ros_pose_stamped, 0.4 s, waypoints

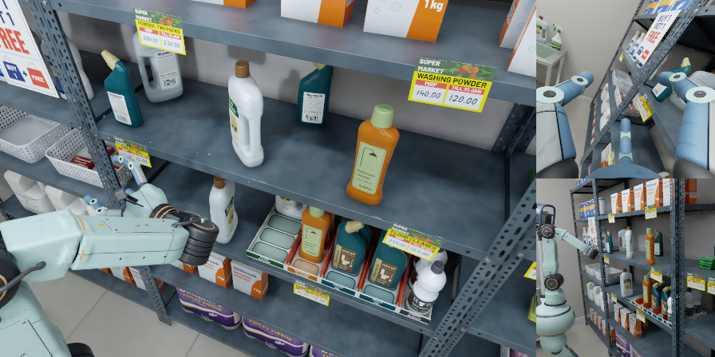R 320 107 479, 22 98 0, 98 -22 0, 100, tips 0 -58 147, 50 29 146, -50 29 146. Base. Camera -89 -453 1071, 66 30 -69, 42 -91 0
pose: {position: {x: 0.3196, y: 0.1070, z: 0.4787}, orientation: {x: -0.552, y: -0.442, z: -0.553, w: 0.442}}
gripper: {position: 0.0999}
thumb: {thumb_x: 0.0000, thumb_y: -0.0580, thumb_z: 0.1468}
index: {index_x: 0.0500, index_y: 0.0292, index_z: 0.1462}
middle: {middle_x: -0.0502, middle_y: 0.0290, middle_z: 0.1463}
base: {forward: 0.0000, left: 0.0000, turn_left: 0.000}

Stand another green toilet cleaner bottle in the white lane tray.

pose: {position: {x: 0.3231, y: 0.1100, z: 0.4776}, orientation: {x: -0.553, y: -0.442, z: -0.551, w: 0.442}}
gripper: {position: 0.0998}
thumb: {thumb_x: 0.0000, thumb_y: -0.0585, thumb_z: 0.1461}
index: {index_x: 0.0503, index_y: 0.0291, index_z: 0.1461}
middle: {middle_x: -0.0505, middle_y: 0.0287, middle_z: 0.1462}
base: {forward: 0.0443, left: 0.0515, turn_left: 0.002}
